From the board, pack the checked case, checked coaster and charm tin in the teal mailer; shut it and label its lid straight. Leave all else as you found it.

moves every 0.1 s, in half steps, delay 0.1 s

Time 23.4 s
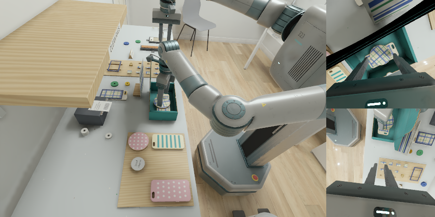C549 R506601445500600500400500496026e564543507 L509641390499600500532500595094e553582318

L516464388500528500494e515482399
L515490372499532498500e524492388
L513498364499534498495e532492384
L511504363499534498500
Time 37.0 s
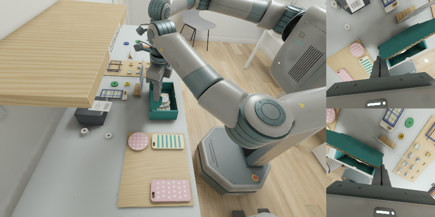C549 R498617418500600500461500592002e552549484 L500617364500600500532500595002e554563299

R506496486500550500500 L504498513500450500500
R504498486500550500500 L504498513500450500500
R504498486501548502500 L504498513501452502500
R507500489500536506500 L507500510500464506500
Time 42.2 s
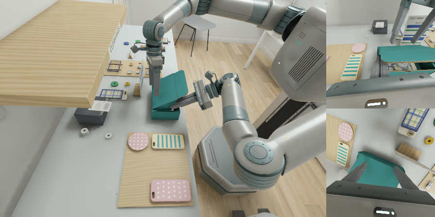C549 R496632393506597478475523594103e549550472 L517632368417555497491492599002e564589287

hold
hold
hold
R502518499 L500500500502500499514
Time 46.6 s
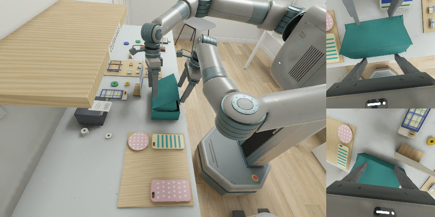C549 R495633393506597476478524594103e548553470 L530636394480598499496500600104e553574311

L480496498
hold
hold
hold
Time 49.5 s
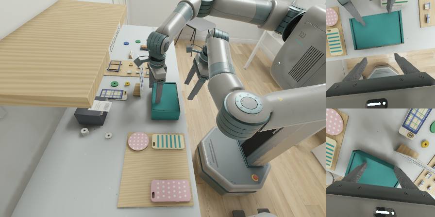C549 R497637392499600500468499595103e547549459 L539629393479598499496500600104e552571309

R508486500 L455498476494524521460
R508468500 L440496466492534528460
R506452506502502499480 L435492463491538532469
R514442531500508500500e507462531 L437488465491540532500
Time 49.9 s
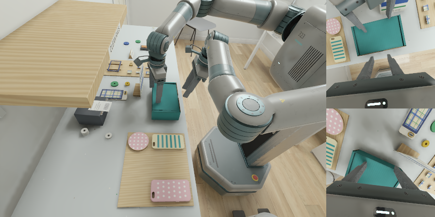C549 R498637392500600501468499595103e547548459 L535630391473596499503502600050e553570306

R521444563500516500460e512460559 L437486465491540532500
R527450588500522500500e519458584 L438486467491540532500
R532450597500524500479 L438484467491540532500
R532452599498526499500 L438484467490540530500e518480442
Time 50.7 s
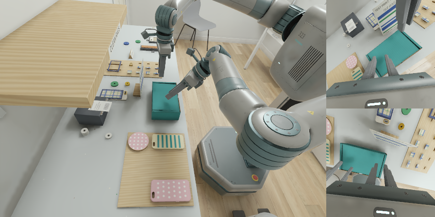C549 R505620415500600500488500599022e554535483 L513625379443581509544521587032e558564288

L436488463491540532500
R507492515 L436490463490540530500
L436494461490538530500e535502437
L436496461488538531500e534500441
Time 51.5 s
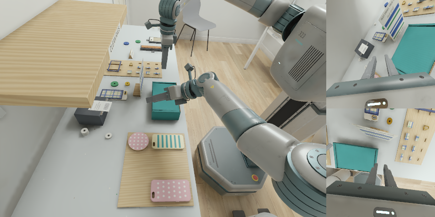C549 R507616424500600500496500600022e557532491 L492623367427561530565549558032e569564268

L438500462491540532500
L440500462490540530500
L443498463488540531500
L443500465489540533500
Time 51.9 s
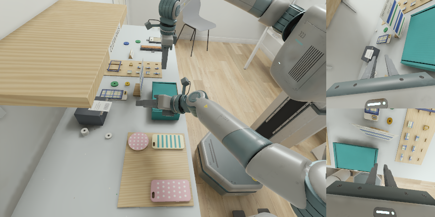C549 R507616424500600501496499600022e557532491 L481624361425550543566563541032e574565262

L446500466491538532500
L448500468491538532500
L453500468490540530500
L455496470488540531500
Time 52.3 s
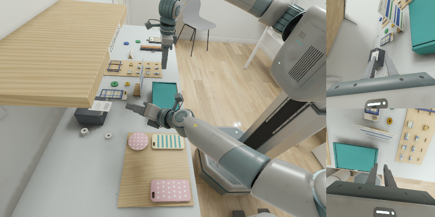C549 R507616424500600501496499600022e557532491 L472624355428540557561576523032e576567259

L458496471488540531500
L462494472490540530500
L467492473490540530500
L471490473490540530500
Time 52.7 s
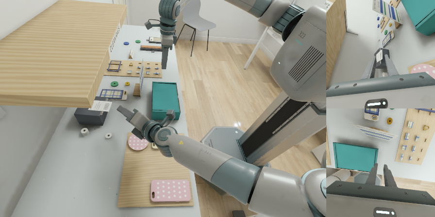C549 R507616424500600501496499600022e557532491 L465624350436533570550586505032e575570261

L477488478490538528500
L485490484494528521500
hold
L501496498
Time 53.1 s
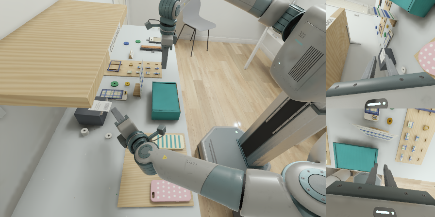C549 R507616424500600501496499600022e557532491 L460623346446528579537592492032e572574266

hold
hold
hold
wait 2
L503496503
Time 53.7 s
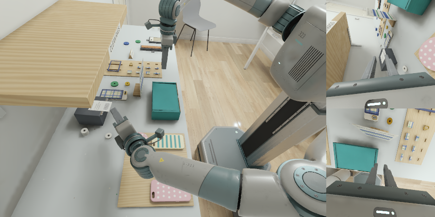C549 R507616424500600501496499600022e557532491 L460622346449527582534594490032e571575267

hold
hold
hold
L489518524506500505500
L475538547511502509500
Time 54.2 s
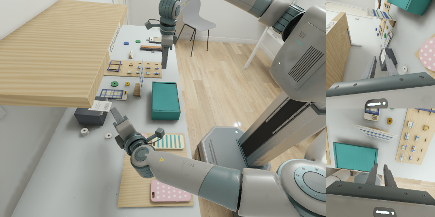C549 R507616424500600501496499600022e557532491 L460622346449527582534594490032e571575267

L464554567516502510500
L459554571516500510500
L462540568512500507500
L467522562
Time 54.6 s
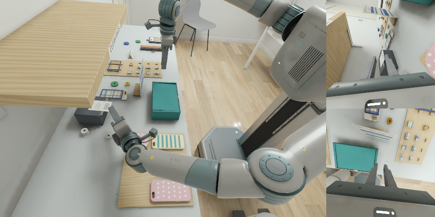C549 R507616424500600501496499600022e557532491 L454630356449518584529596497032e567586278

L469508557
L472504552501498502500
L480502537
L490500522
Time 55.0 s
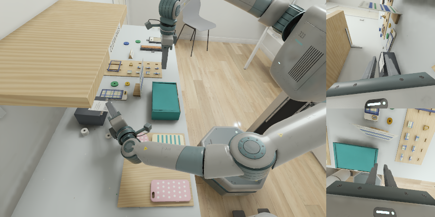C549 R507616424500600501496499600022e557532491 L448632365449516584528596499032e562591292

hold
hold
hold
L504496499500500500468
hold
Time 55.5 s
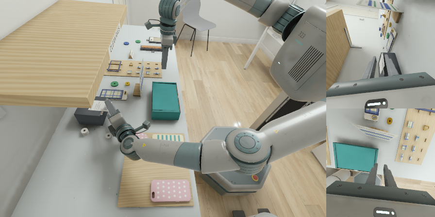C549 R507616424500600501496499600022e557532491 L447633366448516584528596499032e561592296

hold
hold
hold
hold
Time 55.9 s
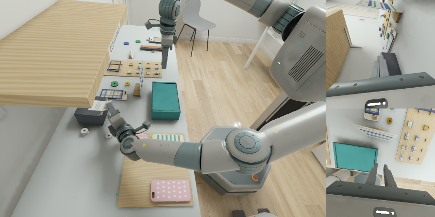C549 R507616424500600501496499600022e557532491 L447633366448516584528596499000e561592296

hold
L511486495
L518474490
L527464486
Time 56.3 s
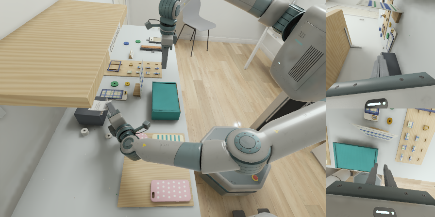C549 R507616424500600501496500600022e557532491 L447632366448516584528596499000e561591295

L534460488
L551462497501498502500
L572466509502494506500
L592466520500492506500
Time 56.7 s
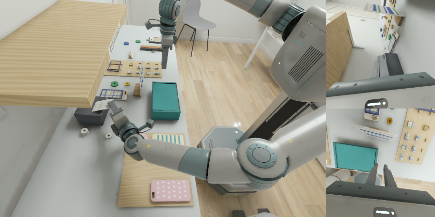C549 R507616424500600501496499600022e557532491 L452627364448516584527596499000e565588285

L611468529502492506500
L622466536
L627470541502496499500
L629472546501496496500
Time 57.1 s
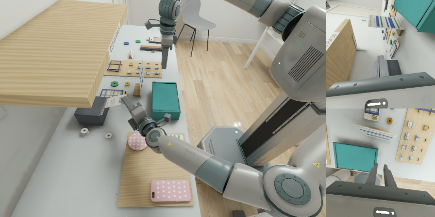C549 R507616424500600500496500600022e557532491 L467623368443514581525597501000e575590269

L629480553499498490500
R501500483 L627488560498500486500
R497504449 L626502562498500486500
R492508412 L624508563498500488500
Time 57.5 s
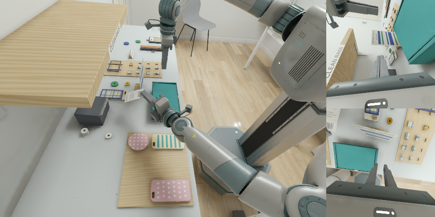C549 R507616423500600501496499600022e557532491 L487619376442517580529596501000e582590260

R489510388 L624512558
R488510378e464510390 L626506556
R489512376498500501500e468512387 L629504553502500499500e536566502
R493510394 L612500545e533562505
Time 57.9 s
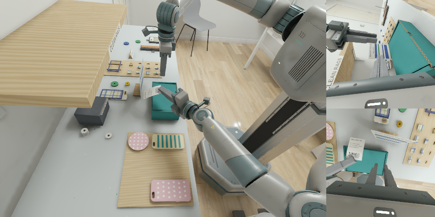C549 R506618408501600501496499600022e552534477 L506621386443520579534594500000e586595259

R496506430 L574500530
L536498516
L515498508502502499500
hold
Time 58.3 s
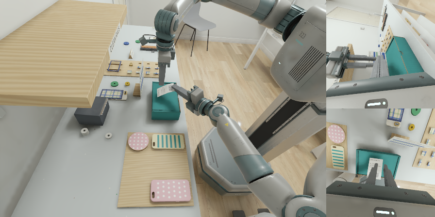C549 R505619394501600500496500600022e549534465 L520621391442520579534594501000e590603259

L503498503
hold
R503510497 L505510503
R504536493 L511536507500502500500
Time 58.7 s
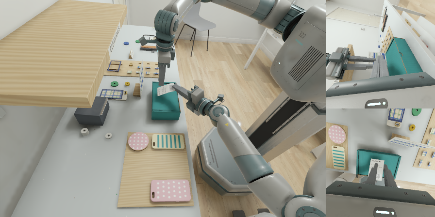C549 R504619394500600500496500600022e549535465 L520621392443519580534594502000e590603259

R507562488 L514556510500504500500
R507578483500502500500 L509560510
R507576483 L506546505
R507562489 L503526503
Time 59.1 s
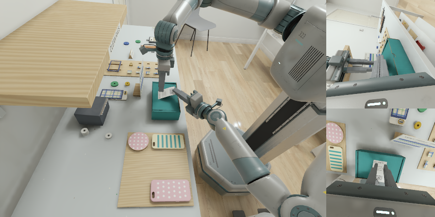C549 R505629392501600500496500600022e548539463 L522629393444519581534594501000e593608261

R505546496 L502512501
R504536501
R502526501
R502516501
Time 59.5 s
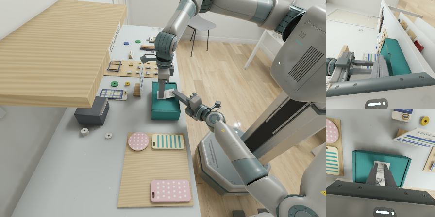C549 R506636391501600500497500600022e547544461 L522632393444519581534594501000e594611261

L502498501500500500514
L502494501
L509492501
L519492501
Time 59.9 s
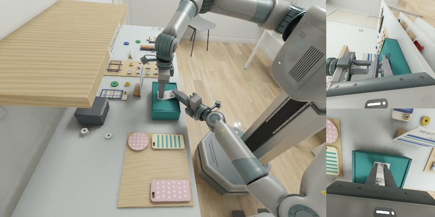C549 R506637391500600500497500600022e547545461 L522631393444519581534594501014e594610261

L530492497500500500503
L541490492
R502502501 L546480471498500501517
R502486501 L545466442
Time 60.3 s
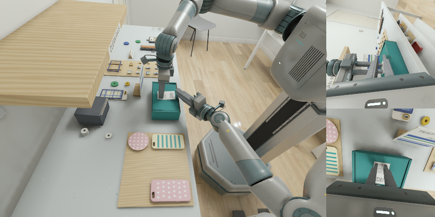C549 R506637391500600500497500600022e547545461 L527630392444519581534594501031e596611260

R515478502 L543454414500500500516
R540476500 L543446399
R553490503 L539448409
R543514504 L528464441
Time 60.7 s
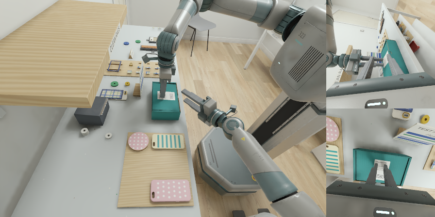C549 R507635391500600500497500600022e547543462 L532625381444520581535594501050e604604249

R525528505 L515482473
R509526503
R502506501
R502486501
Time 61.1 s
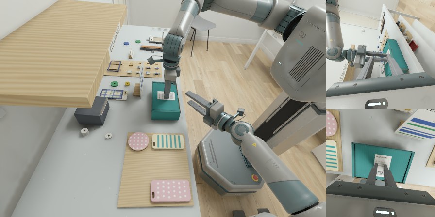C549 R513637391500600500497500600022e548544464 L536621373444520581534594501050e609598243

R515476502
R540476502
R554490505
R545516503
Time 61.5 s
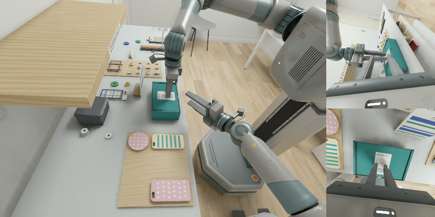C549 R516635391500600500497500600022e548542465 L536621373444519581534594501050e609598243

R526528503e498512501
R511526503e498510494
Re498506494
hold
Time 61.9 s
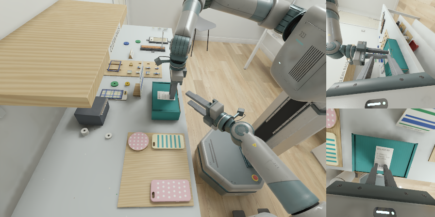C549 R520638391500600500497500600022e548542466 L536621373444519581534594501050e609598243

L501498502
hold
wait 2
R505464509499500498505
R508422519499500498526
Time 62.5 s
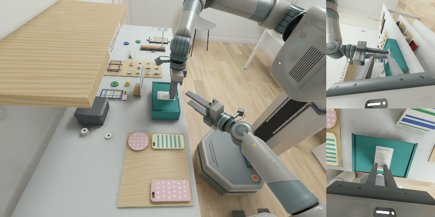C549 R520638391499600500497500600022e548541466 L536621373444519581534594501050e609598243

R514388538
R521376561500500500522
R527380575
R526388580
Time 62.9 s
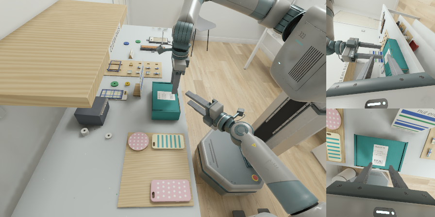C549 R521624396500600500497500600070e551534473 L536621373444519581534594501050e609598243

R521420561
hold
hold
hold
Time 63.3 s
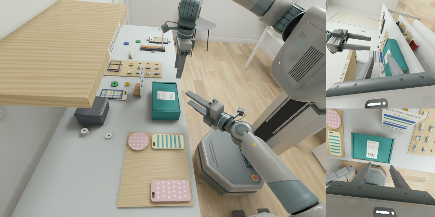C549 R524610406500600499497501600070e556526483 L536621373444519581534594501050e609598243

hold
hold
hold
hold
